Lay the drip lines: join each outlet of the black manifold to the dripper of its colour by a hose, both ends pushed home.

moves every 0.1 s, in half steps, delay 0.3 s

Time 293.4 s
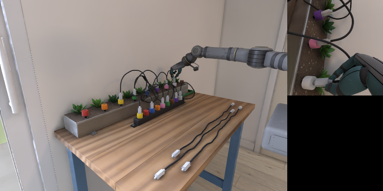C517 R550555526494585552400494499001t512530604i513550606m505537562e628517444

R507500498t502513495m500500497
R511500498t502511496i502486495
R513504498t501506498i499491497m500500497
R511506499t501508498i500489496
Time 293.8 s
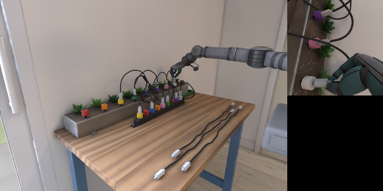C517 R550554526494585552400494499000t512532604i515547606m505536558e628517444

R506510500t502507498i502491497m500500498
R504514501t502509498i502489496m500501498
R504518501t502511496i502487495
R503520503t502513496i502485494
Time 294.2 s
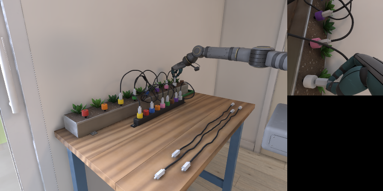C517 R552555526494585552400494499000t512532604i513547606m506536555e631517444

R505524504499500497500t503514495i503483493m500501499
R505526504t503516494i503481492
R505528504i504480491
R507532504t503516493
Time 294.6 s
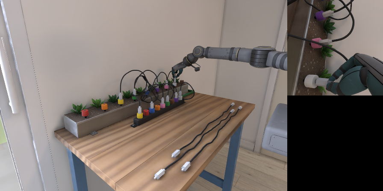C517 R552555526494585552400493499000t511532604i513547606m506537553e631517444

R508536507
R508538507
hold
hold
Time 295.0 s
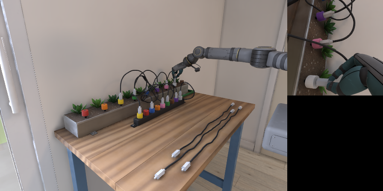C517 R552555525493585553400493499000t510533604i513547606m505538552e632518445

hold
R503516503e501510498
R500504500t504515494i504481492
R501502498t504509497i503487495m500500502
R501502498t503497500i501500499m500499506
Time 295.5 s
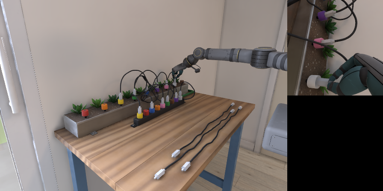C517 R552557525493585553400492499000t510533603i513547606m506538552e632518445

Rt502489501i499509500
Rt501488501i498510499m500499508
Rt501489501i499510499m500500507
Rt500495500i499508499m499500506
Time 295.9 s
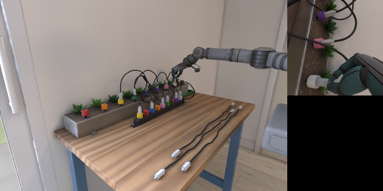C517 R552556525494585552400494499000t511532604i514548606m506537554e632518445

Rt500499500i500502500
R499496497i500499501
R501480490
R503460478
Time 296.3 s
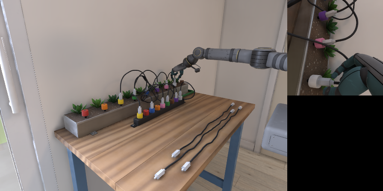C517 R552557525495585552400494499015t513521604i513559605m505536564e632518445

R508436465
R512416451
R519396445500504500500m501501500e557436494
R526382443503508499500m501500499
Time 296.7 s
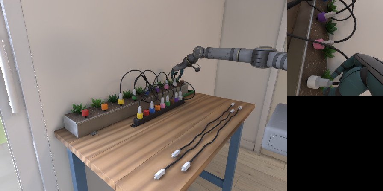C517 R552554523495585552400494499013t512521605i513558606m505536564e636515445

R544384441503514499500
R564402437505518498500m500500499
R589450431508524496500e604420455
R605496428508528494500e613426442
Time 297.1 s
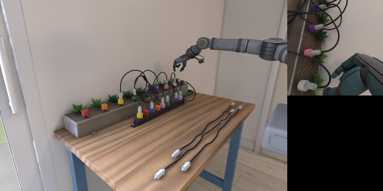C517 R555538516496585553400494502013t512521605i513558606m505537564e645504443

R614536425509532492500m500500499e608430431
R618556428509536492500e591432426
R616562440510540491500e569438428
R614558452510544491500e549448437
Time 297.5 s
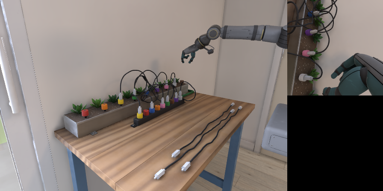C517 R568529505504582556401496514013t512521605i513558606m505537563e661492435

R614550463508546488500e538458443
R615544466508548488500e532468450
R616550464508544488500
R612566458508540490500
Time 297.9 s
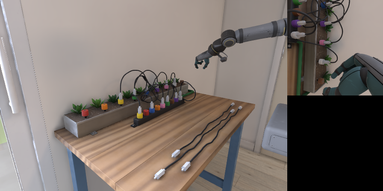C517 R587538497520578559406499534013t512521605i513558606m505537562e671483425

R600588456507534492500
R587606456505530491500
R576618452504526493500
R567620451502520494500e521550526
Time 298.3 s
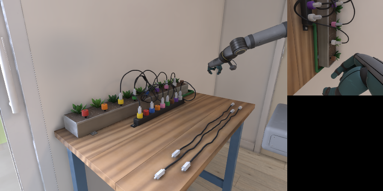C517 R606546491538574555417502555013t512521605i513558606m505537562e676481419

R559614452501514496500e525556526
R550606458
R539590467
R530570474
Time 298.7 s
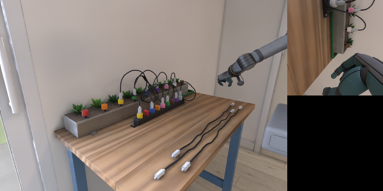C517 R617562484547571552424503565013t512521605i513558606m505537562e679485421

R518544485
R509524492
hold
hold
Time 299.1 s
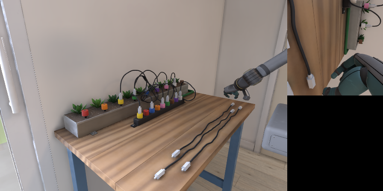C517 R624576479549571550426503568013t512521605i513558606m505537562e682493424

R500500500
hold
R500500500
R499510504
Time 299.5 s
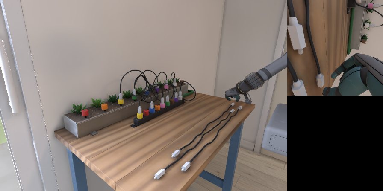C517 R625579477550571550426504568013t512521605i513558606m505537562e683495424

R500520506
R500532506
R501536504
R499534502
R499528502
hold
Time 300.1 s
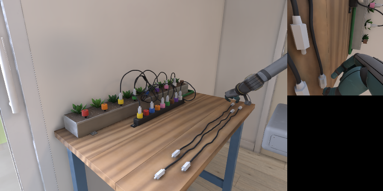C517 R625582478550571550426504568013t512521605i513558606m505537562e683498426

hold
R502508501
R502508501498502499500t500505500i501494500
hold
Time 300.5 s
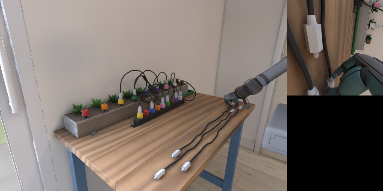C517 R625586478549571551426503567013t512521605i512557605m506537562e682500428

Rt500505500
R502508501t500505500i501492500
Rt500505500i501492499
Rt500505500i501490499
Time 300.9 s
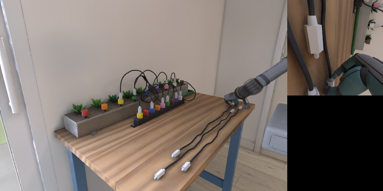C517 R625586478550570551426503568009t513525605i512556606m506537562e682500428

Rt500501499i501492498
Rt501512495i503481493m500500499
Rt503524489i506470486m500500497
Rt504531484i508463480
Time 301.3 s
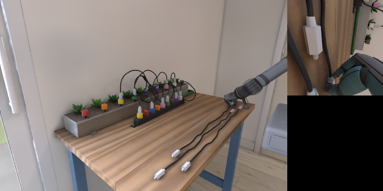C517 R625586478550570551427502568005t512528605i512554607m506537562e682500428

Rm500500497
Rm500500497
Rt503528485
Rm500500497
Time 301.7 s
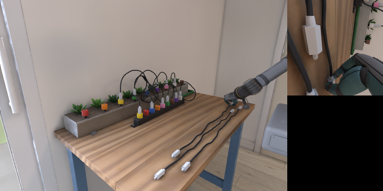C517 R625586479550570551427502568000t513532603i513552606m506537560e682501428

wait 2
R504488499t503525487i507467482m500500498
R502466501t503523489i507468484m500500498
R498434506496502501500t502522489i506469484m500500498e504448470
R490406511494506504500t501517493i504476490m500501498e499432460
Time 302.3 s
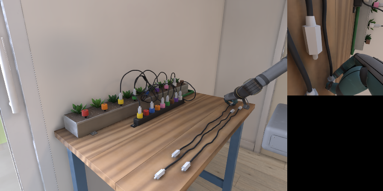C517 R625586479550570551427503568000t513532603i513552606m506537556e682500428

R479386524490514511500t500510497i503485495e493428458
R469376534483522518500t500510497i502486495e484430461
R460374541479528524500e480444472
R458380543477530530500i501487495
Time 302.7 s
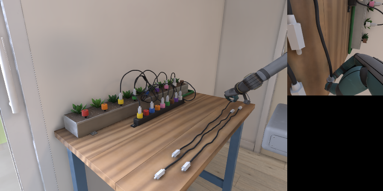C517 R625576479550572548428504569002t514530604i514550606m506537553e682491423

R460388543476532532500
R463398540478532535500t501514495
R463410540479534535500t501517494i502485494
R464422543481534536500t501513496i502489496e484508522
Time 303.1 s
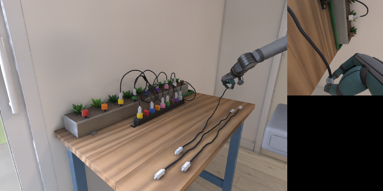C517 R620560484547581536436503577004t513528605i514550606m506538553e680485419

R463434546483534537500
R464448549483534537500
R464460549485532537500
R467472548487534538500
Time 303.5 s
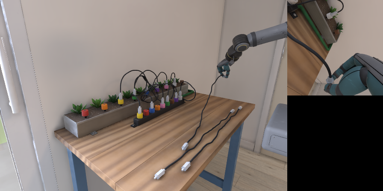C517 R614545490536591518451502587003t513528605i513550606m506538553e677483420

R472482545489534538500
R475488542491534539500
R475494542493534538500
R472496543495534539500e490526524
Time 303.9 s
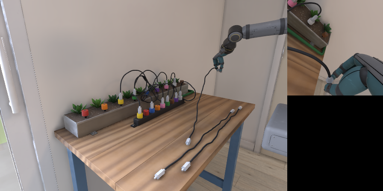C517 R607538498517598503469502595003t513528605i514550606m506538553e673486426

R469496547497534539500e487528525
R464496549499534540500
R460496554501534540500
R455496557502534539500t501514495i501487495
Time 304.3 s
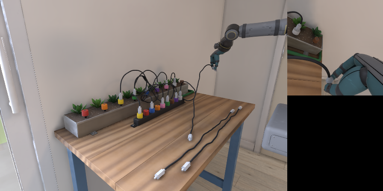C517 R603537504497600498486502599003t513528605i514550606m506538553e671490430

R452498560503532539500t502516494i502485494
R450498561505532540500t502514495i501487496
R449498563508534539500t502516494i502485495e463528528
R446498566508534539500t502518493i502483493
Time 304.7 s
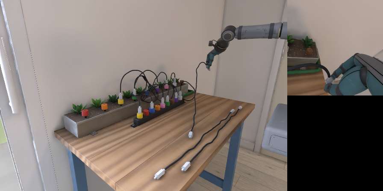C517 R596536512476597500504501600003t513528604i514550606m506538553e667493434

R443498567510534537500t502520492i504480492
R439498572512534538500t502522491i504478490
R434504575515534537500t503524489i505476489
R430512580515534537500
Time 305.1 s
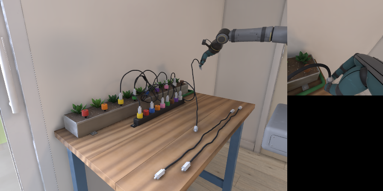C517 R587536522457590509522501598003t514529604i513550606m506538553e660498439

R429538577516530533500e412554527
R436562569514526528500e416566524
R453584551511518518500
R469590534507510511500
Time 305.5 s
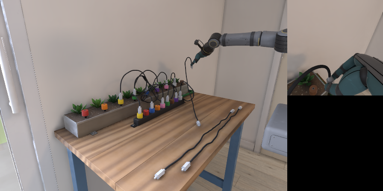C517 R577536534443579523539501592002t514529604i513550606m506538553e648503443

R483582518
R491566508t501520492i504479491
R497542501t500513495i502486495
Rt500511496i502489496
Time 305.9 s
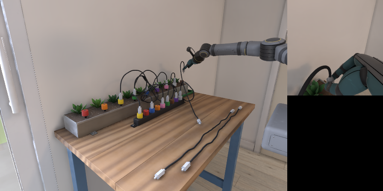C517 R569548543438571533547500588002t514529604i513550606m506538553e639512445

hold
hold
R500500500i502488496
hold
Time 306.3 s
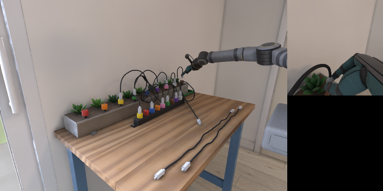C517 R568555543438571534547500588003t514529604i513550606m506538553e639514445

hold
R498502499
R497506497
R497508497
R499510497
R501508498
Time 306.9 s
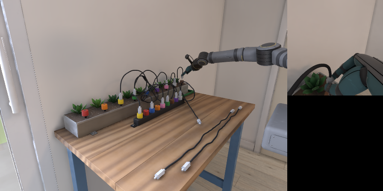C517 R568555543438571534548500588003t514529604i513550606m506538553e638515445

R500510500
R500508500
R498508499
hold
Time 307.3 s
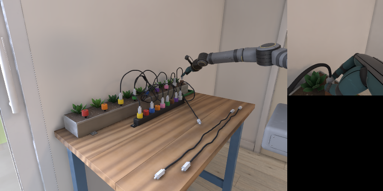C517 R568557543438571534548500588003t514529604i513550606m506538553e638515445

hold
Rt500514495i503485495
Rt500516494i503483494
Rt500519493i503481493
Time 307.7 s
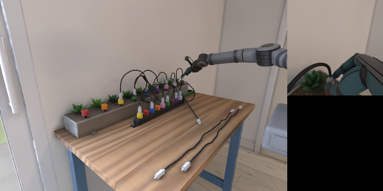C517 R568558543438571534548500588003t514529604i513550606m506538553e638515445

Rt501521492i503479491
Rt501523490i502477489
R500502500t502527487i503472486
R499506497t503532482i507468481
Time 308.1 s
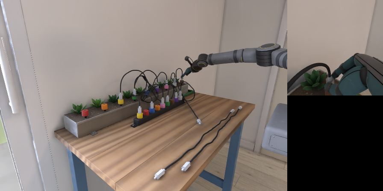C517 R568558543438571534548500588002t514529604i516550606m506538553e638515445

R499508497t503533481i506467480
R499510497
R497514497t504533482i507466480
R495516496
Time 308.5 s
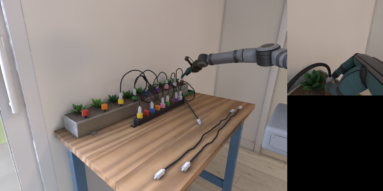C517 R568558543438571534548500588001t514530604i514550606m506538553e638515445

R495518496
R493520496
R493522496
hold
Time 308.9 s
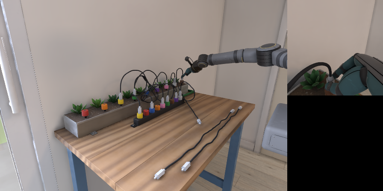C517 R568558542438570534548499588001t514531604i514550606m506538553e639515445

Rt503531482i507465478
hold
hold
R496508501
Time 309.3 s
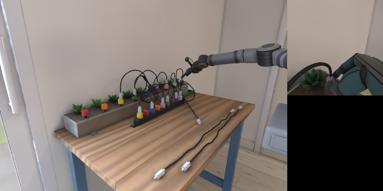C517 R568559542438570535548499588001t515531604i514550606m506538553e639516445

R497500503t502525488i505472486
Rt500509497i501490497
R497500501t500499500i500501500
Ri500501500
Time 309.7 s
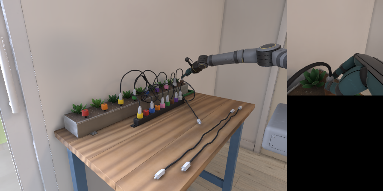C517 R568559542438570535548499588001t515531604i514550606m506538553e639516445

Rt500499500i500502500
Rt500498500i500502500
Rt500495500i500505500m500500501
Rt499494500i500504499m500499505
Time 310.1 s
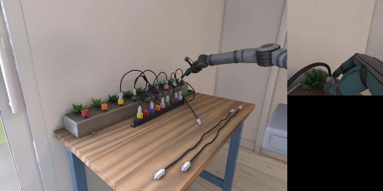C517 R568559542438571534548500588005t515528604i514553606m506538553e638515445

Rt498496500i499502499m500498506
Ri499500499m500499506
R500498500t499500500i499499500m500500505
R500490500503500499500i500499500m500500502
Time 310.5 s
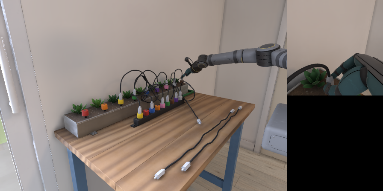C517 R568559542438571534548500588011t514524604i514557606m506537555e638515445

R499482502505500498500m499500502
R499476502508500496500m499500502
R499474502508500496500
hold
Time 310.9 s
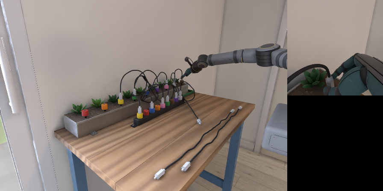C517 R568558542438571534548499588011t513523604i513556605m506536561e638515445

R500488500
hold
hold
hold
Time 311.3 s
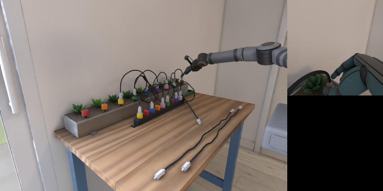C517 R568555543439571536547496588011t513523604i513556605m505536562e638513445

R499500497
R499502496t500502500i500497500
Rt500504500i500495500
Ri500495500
Rt499504500i500494500
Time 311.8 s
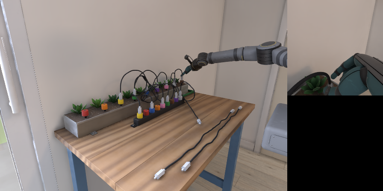C517 R568555543439571536547495588010t513523604i513556605m505536562e639513445

Rt500503500i501494500
Rt500503500i501494500
Rt500503501i501494500
Rt500504500i501494499
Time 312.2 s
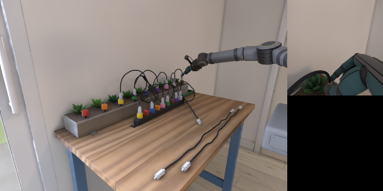C517 R568555542439571537547495588003t513528604i513549606m505536562e639513445

Rt500503499
Rt501508497i501490496m500500498
Rt501512496i502487495m501500497
R501500503t501510497i502489496
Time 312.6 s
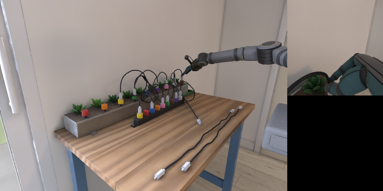C517 R568555542439571537547495588000t513529605i514546606m505536562e639513445

R503502503m500500497
R503504503m500500497
R501508503
R502512501
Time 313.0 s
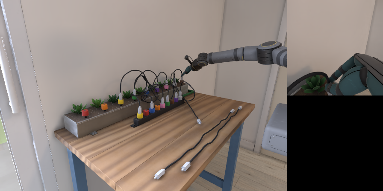C517 R568555542439571537547495588000t513529605i515544606m506536559e639513445

R500514500t500512497i500488496m500500497e499514504
R498518499t500513496i501487495
R497522501t500515495i502485494
R496528501t501518494i503484493m500501498
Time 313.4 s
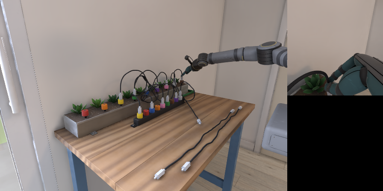C517 R568555543439570537547495588000t514529605i515544606m505536557e639513445

R496530501t501519493i503482492
R496534501t501520492i503482491
R496536501m500501499
R495536502
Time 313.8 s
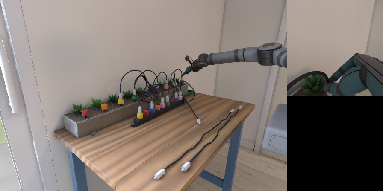C517 R568556542439570537548495588000t514528605i514542605m505537554e639515445

hold
hold
hold
hold
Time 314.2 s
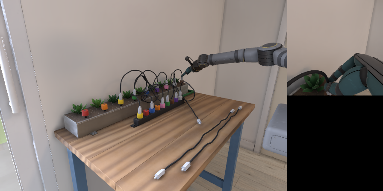C517 R568556542439569538548494588000t515529605i515542605m505538553e639515445

R492524499
R492518499
R494516504
R496516507
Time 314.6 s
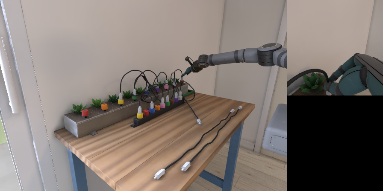C517 R569557543439569538548495588000t515529605i515543605m505538553e639515445

R497520508
R496524505
R497530503
R495532502
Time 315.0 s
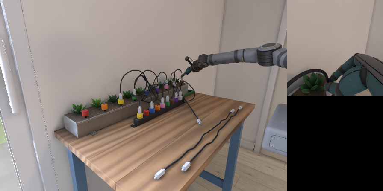C517 R569557543439570537548495588000t515529605i515543605m505538553e639515445

R495532502
hold
hold
R499516502
